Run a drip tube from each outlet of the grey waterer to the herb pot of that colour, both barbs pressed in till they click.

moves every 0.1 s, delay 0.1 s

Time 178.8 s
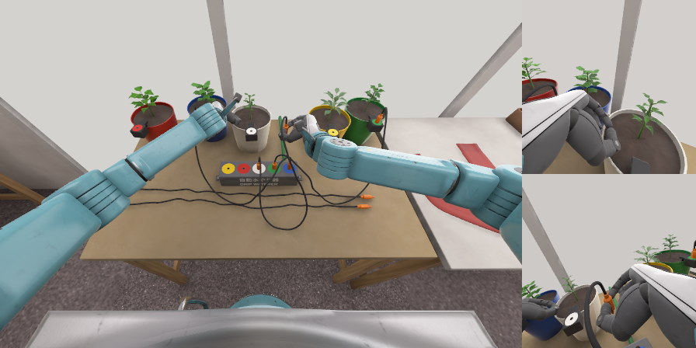C554 R515601360430553548555497583004t518533607i518559607m506545562e602572285 L479614391553570548568499427000t518464606i519447608m507457574e424583290 E500554

R465501520501500500500t501509496i502490494e464505517 L500508508t500497500
R467503520t501510495i503489493e465504515 L499510503t500496500
R470504519501501500500t501512495i503488492e466503512 L500511501t500495500
R474506516t501513494i502487491e470503509 L500510499t500500499i500501499
R478508513501500500500t502513494i498487490e475503506 L500508499t500498498i500503498m500500499
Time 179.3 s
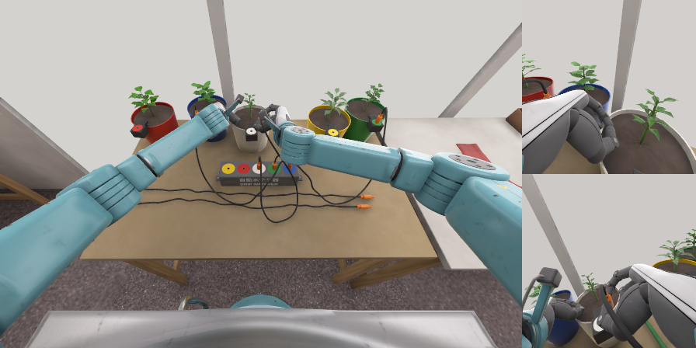C554 R498602371430552549556496583002t517535606i526557607m506545562e583574294 L479619394551571549569500427000t517460607i520448608m507457574e430582292 E500554

R485510509t503513494i496486490 L500508499m500500497
R491510506t503510497i501488493 L500510499
R496509503t501505499i501492496 Lm500500497
R498506502 Lm500500497
R499504502
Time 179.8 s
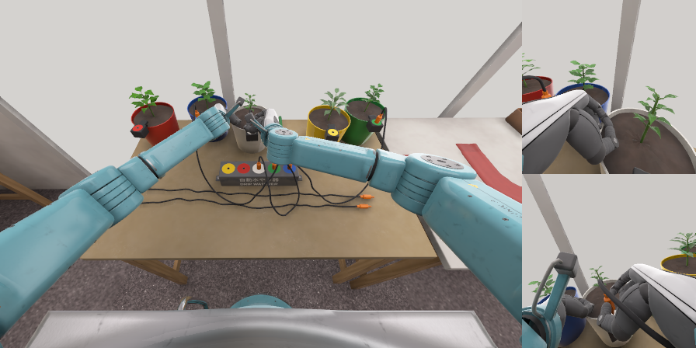C554 R492606375430552550556495583003t518534606i518559607m506545562e574576296 L479619395551570550568501427000t517460606i519449607m507457571e431582292 E500554

R500502501
hold
Lt500499499
hold
Li500501500
hold
R500501502
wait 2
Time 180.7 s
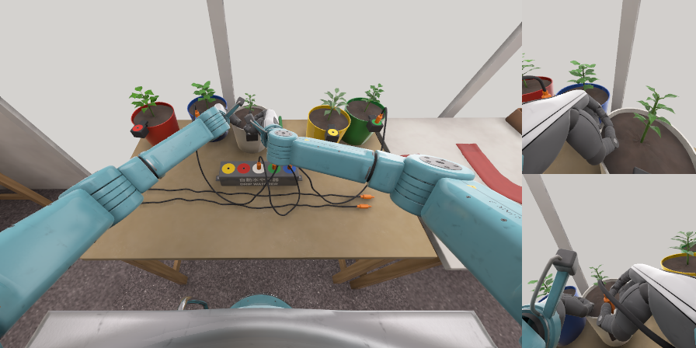C554 R492607375430552550556495583003t518534607i518559608m506545562e574576295 L479619395551570550569502427000t517461606i520449607m507457569e431582292 E500554

hold
R500503500499500497500t501507497i502492495 Lt501499499
R500505500497500495500
R499506500i502491495
R499505500
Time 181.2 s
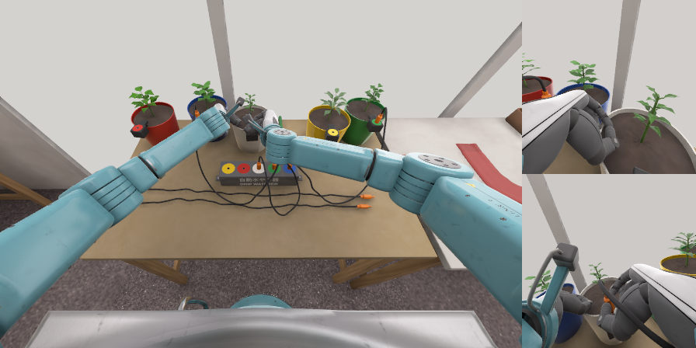C554 R492608375432555549555494583003t518534607i519559607m506545562e573576296 L479619395551570550569502427000t518461606i520449607m507457569e431582292 E500554

R500506501500500499500
R500506501501499499500
R500507501502493499500
R501508502502487499500t501509497i502490494e512495500
R502508502501489499500t501511496i502488493
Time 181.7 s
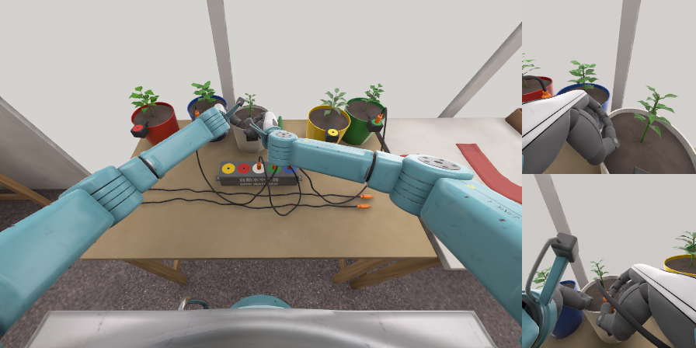C554 R491611375430556545549492587003t519534606i519558607m506545562e573577296 L479619395551570550568502427000t518461606i520449607m507457569e431582292 E500554

Rt500513495i501487492
Rt500515493i501486491
Rt500516492i500485490
Rt500517491i498485489
Rt501517492
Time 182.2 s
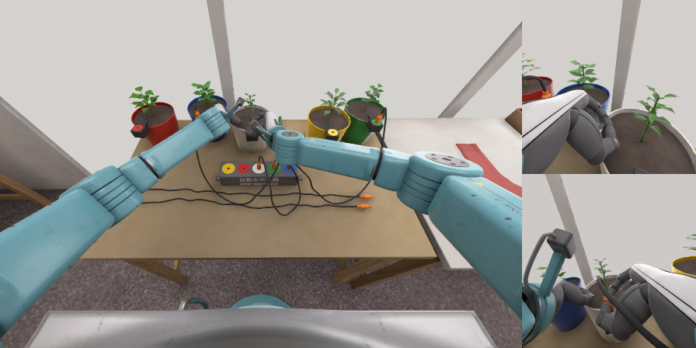C554 R492612375428556541543491590003t519534606i519558607m506545562e576575296 L479619395551570550568502427000t518461606i520449607m507457569e431582292 E500554

hold
R501505500501497499500t501518491i504482488
R501509501503490498500t501519490i504482487
R502511502504484498500
R503512502503482499500
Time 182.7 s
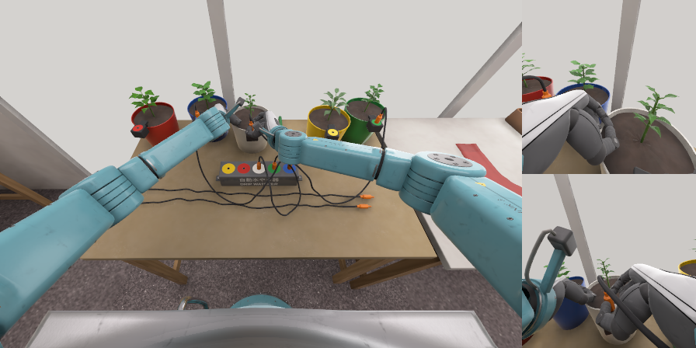C554 R491612375425555535534487593002t520535606i519558607m506545562e577575296 L479619395551570550569502427000t518461606i520449607m507457569e431582293 E500554

R503513502502484499500
R503513501502491499500t499518491 Lt500498500
Rt499519490i504483490
R502512501
R502512501499500499500
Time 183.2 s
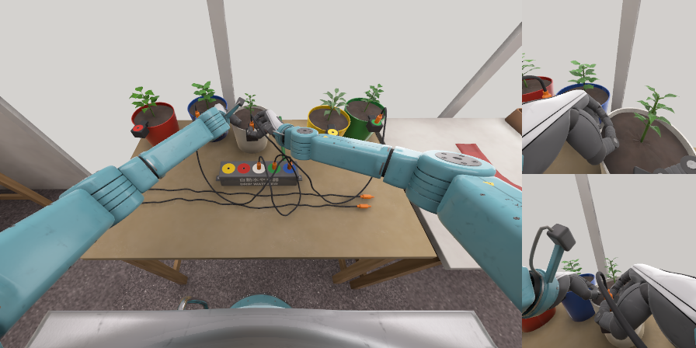C554 R491613375420554524517482597002t522535605i519558607m506545562e580574296 L479619395551570550568502427000t518461606i520449607m507457569e431582293 E500554

hold
hold
R501513500499508499500
R501514499500516499500e492517493
R502514499500520499500e488519492
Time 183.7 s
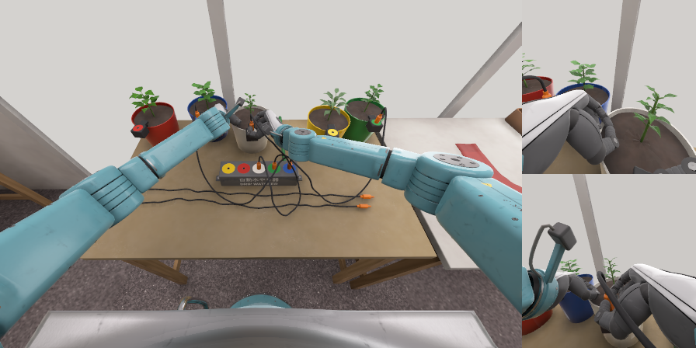C554 R491613375422555529523482596001t522535605i518558607m506545562e579575296 L479619395551570550568502427000t518461606i520449607m507457569e431582293 E500554

R502515500500520500500e484519493
R501515500499520500500
R501511500499518500500
R502511500499512499500
hold
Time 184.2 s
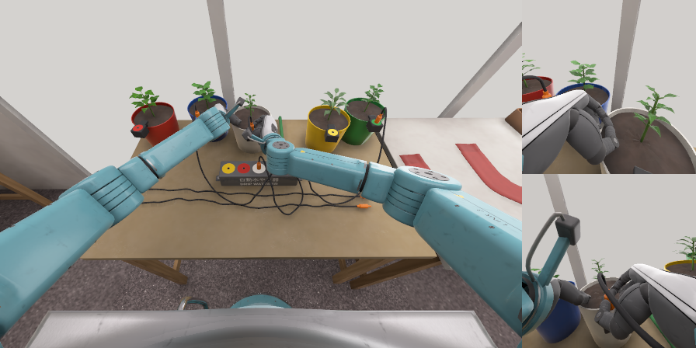C554 R492614375435555553552481583001t522536605i518558607m506545562e572581293 L479619395551570550568502427000t517461606i520449607m507457569e431582293 E500554

R502511501499502500500
hold
R502511501498501500500
R502508501495501502500
R502506501492501505500t499514493i503486492 L499509499
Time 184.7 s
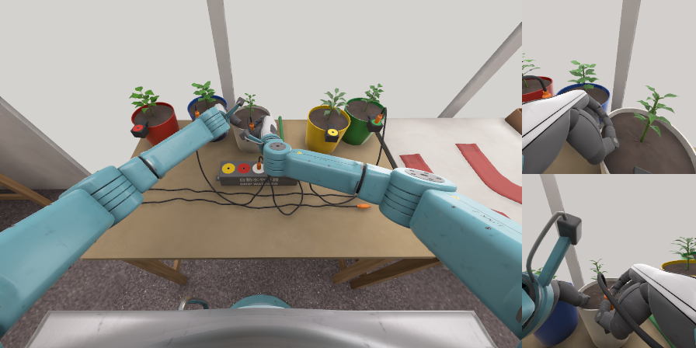C554 R492614375436555554554482582001t522536605i518558607m506545562e570582293 L479619395551570550568502427000t517461606i520449607m507457569e431582293 E500554

R502504501492500505500t500505498i501495498 L499507499
R501503501494500503500t501500500i500499500 L499504499
R501502501496501502500t501499500i500501500 L499501500
R501500501t501499501i500502500 L499499500
R505498499499500501500t500498500i500502500 L500495499
